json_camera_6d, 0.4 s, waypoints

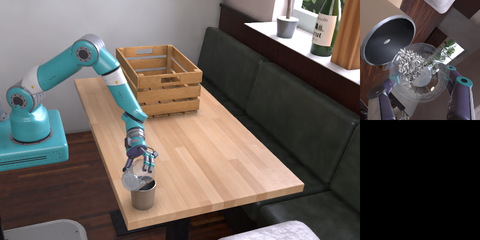R -126 162 1179, 12 76 -64, 74 -50 -45, 63, tips 0 -40 122, 10 39 123, -10 36 123. Camera 1600, 6 -88 -47
{"arm": {"position": [-0.126, 0.162, 1.179], "rotation": [0.660, 0.418, 0.624, 0.741, -0.498, -0.450], "gripper": 0.063, "thumb": [0.000, -0.040, 0.122], "index": [0.010, 0.039, 0.123], "middle": [-0.010, 0.036, 0.123]}}

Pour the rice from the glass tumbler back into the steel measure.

{"arm": {"position": [-0.122, 0.157, 1.185], "rotation": [0.615, 0.535, 0.580, 0.781, -0.518, -0.350], "gripper": 0.048, "thumb": [0.000, -0.012, 0.116], "index": [0.010, 0.016, 0.120], "middle": [-0.010, 0.015, 0.119]}}
